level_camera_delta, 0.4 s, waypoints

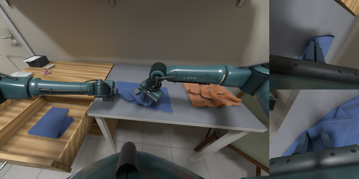R 67 400 353, -12 98 13, -70 -18 69, 36. L -131 413 446, 8 71 70, 8 -70 71, 3. Base. Head -3 41. Camera 611, 0 66 75, 100 0 0

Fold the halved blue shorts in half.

R500518500500500500500 L500500499499500500498 B500500500
